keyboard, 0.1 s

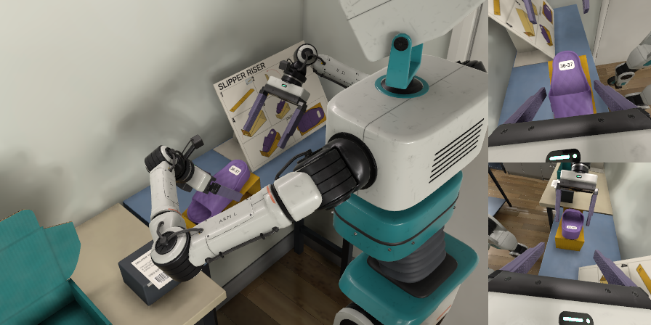R 11 796 1183, -50 71 -50, -71 0 71, 126. L -118 877 1059, 48 73 49, 70 2 -71, 122. Base. Camera 964, -4 60 80, 100 6 0

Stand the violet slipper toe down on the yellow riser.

L> a5 r12 s5
